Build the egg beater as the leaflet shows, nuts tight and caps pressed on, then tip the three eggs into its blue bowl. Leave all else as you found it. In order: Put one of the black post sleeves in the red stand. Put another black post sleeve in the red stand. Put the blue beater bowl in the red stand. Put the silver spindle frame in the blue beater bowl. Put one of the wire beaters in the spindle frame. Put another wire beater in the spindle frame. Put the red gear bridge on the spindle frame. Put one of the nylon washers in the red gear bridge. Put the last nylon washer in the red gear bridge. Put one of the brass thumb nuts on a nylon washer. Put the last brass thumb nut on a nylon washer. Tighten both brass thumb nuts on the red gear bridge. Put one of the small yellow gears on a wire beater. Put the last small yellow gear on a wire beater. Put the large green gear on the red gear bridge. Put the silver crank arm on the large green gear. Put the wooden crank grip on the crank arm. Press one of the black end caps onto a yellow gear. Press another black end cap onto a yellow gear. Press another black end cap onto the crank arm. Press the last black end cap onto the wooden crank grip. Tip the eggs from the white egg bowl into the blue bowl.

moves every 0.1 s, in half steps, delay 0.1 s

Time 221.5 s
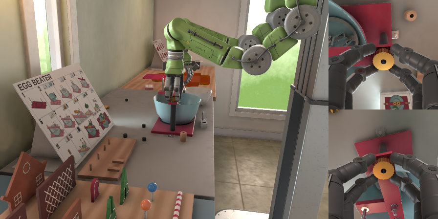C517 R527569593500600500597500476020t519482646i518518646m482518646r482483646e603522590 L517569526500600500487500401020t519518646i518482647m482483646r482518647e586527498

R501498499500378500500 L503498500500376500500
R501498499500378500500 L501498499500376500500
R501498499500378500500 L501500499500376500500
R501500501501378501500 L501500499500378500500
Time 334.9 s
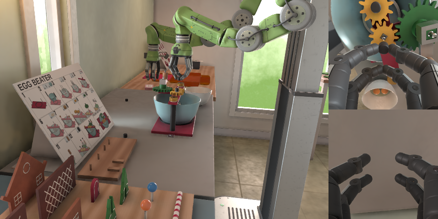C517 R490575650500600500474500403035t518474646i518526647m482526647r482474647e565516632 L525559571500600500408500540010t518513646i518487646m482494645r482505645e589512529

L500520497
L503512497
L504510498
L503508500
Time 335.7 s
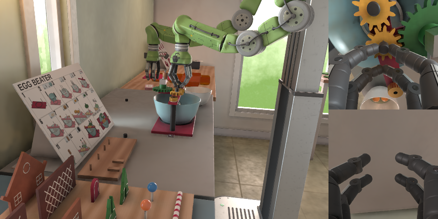C517 R490575650500600500474500403035t518474646i518526647m482526647r482474647e565516632 L525566570500600500408500540010t518513646i518487646m482494645r482505645e589515529

Li499519491
hold
Li499519491
Li499519491
Li499519491
Li499519491
Li499519491
Li499519491
Li499519491
L503500497t500493497i499510496m500509496r500491496
L503504497t500499500i500501500m500501500r500499500
L501504499t500501500i500499500m500499500r500501500
L501502499t500502500i500499500m500499500r500501500
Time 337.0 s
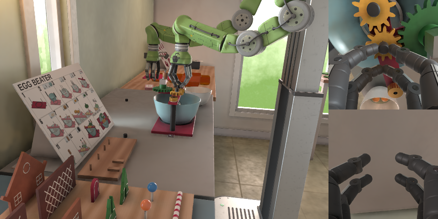C517 R490575650500600500474500403035t518474646i518526647m482526647r482474647e565516632 L525566570500600500408500540012t518514647i518486647m482493646r482505646e589515529

Li500499499m500498499r500502499
Lt500503500i500498500m500498500r500502500
Lt500506500i500494500m500490500r500511500
Lt500505500i500495500m500490501r500511501
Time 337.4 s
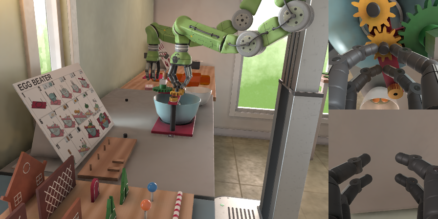C517 R490576650500600500474500403035t518474646i518526647m482526647r482474647e565516632 L525567570500600500408500540016t518516647i518484646m482491645r482508646e589516529

Lt500501500i500498500
hold
L503490500t500494500i500505500m500504500r500496500
L503476500
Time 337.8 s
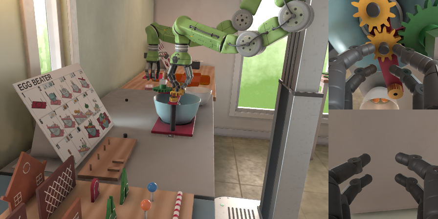C517 R490575650500600500474500403035t518474646i518526647m482526647r482474647e565516632 L525567570500600500408500540024t518520647i518480646m482482646r482518646e589516529

L501472499t500494500i500505500r500495500
Lt500494500i500505500m500504500r500495500
Lt500494500i500505500m500504500r500495500
Lt500494500i500505500m500504500r500495500
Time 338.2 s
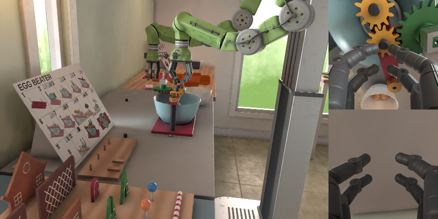C517 R490575650500600500474500403035t518474646i518526647m482526647r482474647e565516632 L525563570500600500408500540011t518512647i518486647m482487646r482513647e589514529

L503500500t500494500i500505500m500504500r500495500
L503504500i500505500m500504500r500495500
L503508500i500505500m500504500r500496500
L503512497i500505500m500505500
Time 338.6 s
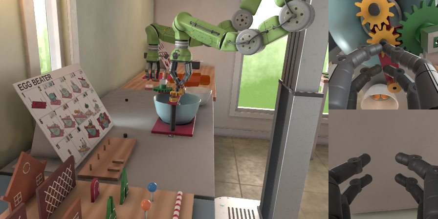C517 R490575650500600500474500403035t518474646i518526647m482526647r482474647e565516632 L525563570500600500408500540000t518505647i518491647m482491646r482507647e589514529

L503518497t500496498i500505498m500504498r500495498
L503524497t500491496i500511495m500510495r500488494
L503528497t500487494i500517492m500516492r500482491
L504528496i500517492m500516492r500483491
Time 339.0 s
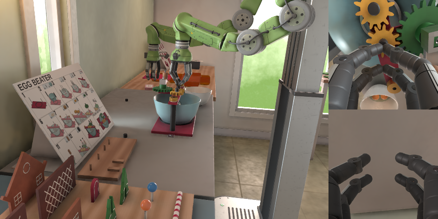C517 R491575650500600500474500403035t518474646i518526647m482526647r482474647e565516632 L525564571499600500408499540000t518505646i518493646m482493646r482505647e589515529

L504528496
hold
hold
L505518494
L505508494t500496497i500510496m500508495r500492495
